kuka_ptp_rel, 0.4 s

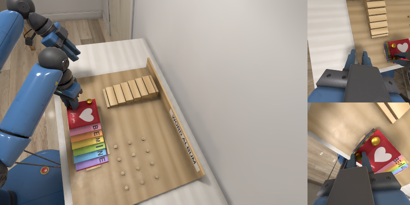R joints -53 20 90 0 -110 3, 364 159 70, 0 0 -100, 77 -64 0, 21. L joints 38 -8 131 30 -102 -47, 414 342 144, 54 -19 -82, -34 -94 0, 24. Torso joints 683. Base. Camera 444 -284 692, 30 49 -82, 93 -34 14

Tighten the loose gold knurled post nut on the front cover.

R: PTP_REL {A1 -0.02, A2 -0.18, A3 0.24, A4 -0.34, A5 0.08, A6 51.09}
R: GRIP(0.0)
L: PTP_REL {A1 -0.09, A2 -0.02, A3 0.04, A4 -0.06, A5 0.02, A6 0.06}
